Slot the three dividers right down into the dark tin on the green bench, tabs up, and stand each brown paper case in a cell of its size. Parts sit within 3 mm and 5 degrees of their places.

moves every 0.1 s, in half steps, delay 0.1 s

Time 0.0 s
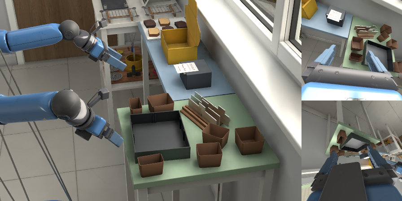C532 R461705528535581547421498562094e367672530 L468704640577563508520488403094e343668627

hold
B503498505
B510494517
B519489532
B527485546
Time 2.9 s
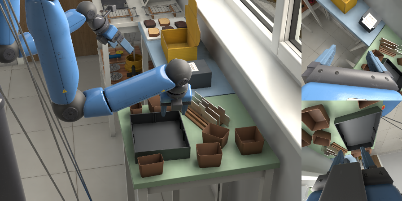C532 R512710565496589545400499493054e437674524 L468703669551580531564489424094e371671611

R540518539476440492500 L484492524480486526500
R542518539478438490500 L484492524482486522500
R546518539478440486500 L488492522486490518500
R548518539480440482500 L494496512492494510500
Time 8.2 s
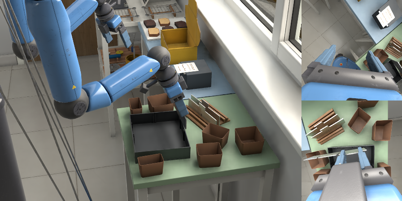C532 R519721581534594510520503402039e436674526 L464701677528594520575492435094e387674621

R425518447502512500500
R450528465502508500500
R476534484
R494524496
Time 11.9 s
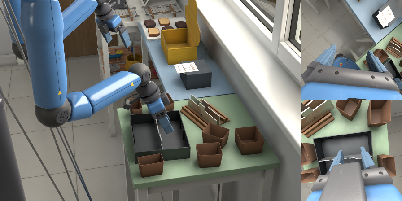C532 R510732578538592507518500402054e429674520 L464701676528594520575492435094e387674621

R565498577498480504500
R565498577500480504500
R565498575500480502500
R565500575500480502500
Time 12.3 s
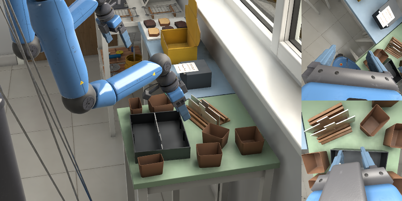C532 R525732595534593512533500406054e445672535 L464701677528594520575492435094e387674621

R563500573498480502500
R557502565498484502500
R543504551500490502500
R528506532
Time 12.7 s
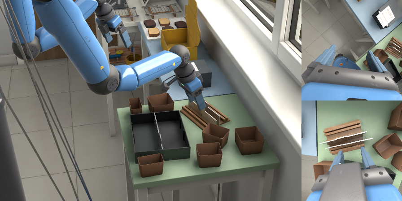C532 R539733611531594515546499411054e461666549 L464701677528594520575492435094e387674621

R512504514
hold
hold
R500498500
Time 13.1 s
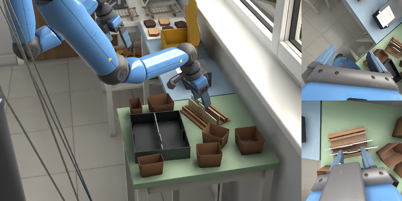C532 R542734615530594516548500412054e466662553 L464701677528594520575492435094e387674621

R500502500
R500516500
R500528500502498498500
R498530500
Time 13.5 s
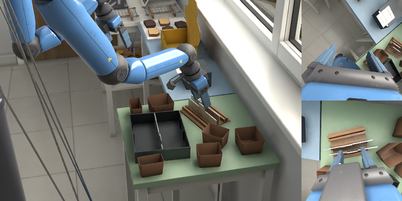C532 R542735615530594516548500412054e466662554 L464701677528594520575492435094e387674621

R498526498500500500500
R500514500
R500504500
hold
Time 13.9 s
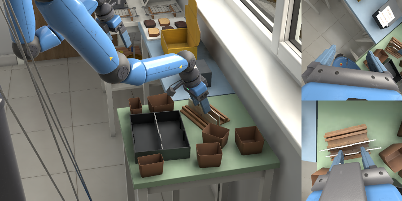C532 R542741615531594517548500412054e467661554 L464701677528594520575492435094e387674621

hold
R500498500500500500460
R500498500500500500460
R500498500500500500460
R500500500500500500460
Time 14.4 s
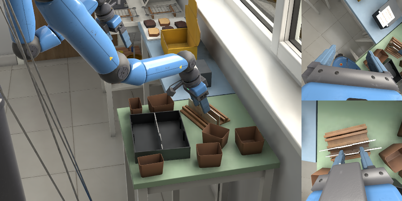C532 R542740615531594517548500412041e467661554 L464701677528594520575492435094e387674621

R500500500500500500490
R498500500500500500490
R500490500500500500490
R500472500
R494452496500488500500
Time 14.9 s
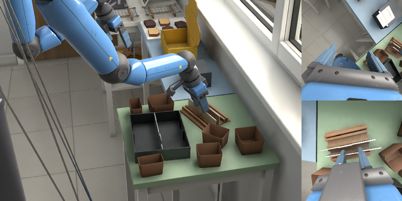C532 R542740615530594517548500412039e467662554 L464701677528594520575492435094e387674621

R480434486500470500500
R460436469498454498500
R439454451498442498500
R423474437498436498500
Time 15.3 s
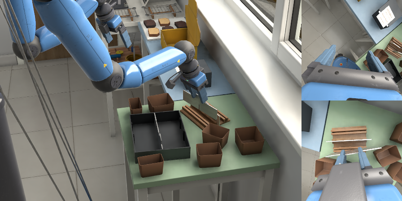C532 R538727612527594522565499424039e461666547 L464701677528594520575492435094e387674621

R417488433500434498500
R415498433498432500500
R417502433498432500500
R417506433500436498500
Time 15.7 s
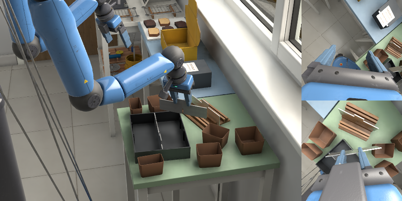C532 R520724598515594532593498464039e446672533 L464701676528594520575492435094e387674621

R419508433500438498500
R431514443500452498500
R454520461500476500500
R476518480
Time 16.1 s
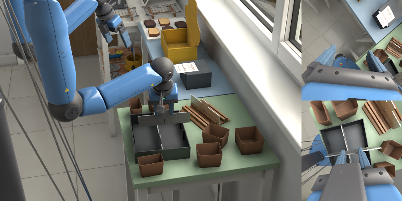C532 R503725584501593536600496508039e433674524 L464701677528594520575492435094e387674621

R490510492
R498504498
hold
hold
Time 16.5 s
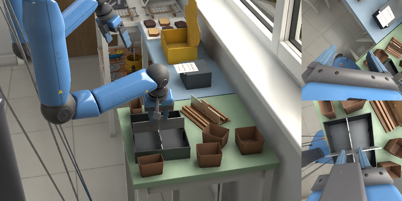C532 R500728581500594535599496510039e430674522 L464701677528594520575492435094e387674621

hold
R498504500500498500500
R498510500
R498510502
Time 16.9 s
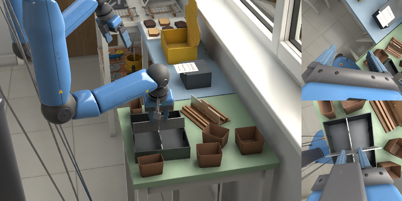C532 R500728581500594535599496511039e430674522 L464701677528594520575492435094e387674621

R498510500500500502500
R500516500500500504500
R502524500500500504500
R502534500500500504500
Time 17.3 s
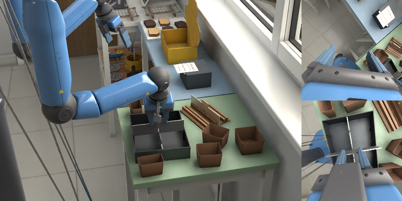C532 R500731581498594535599498511039e431674523 L464701677528594520575492435094e387674621

R502542500
R502536502
R500526502
hold
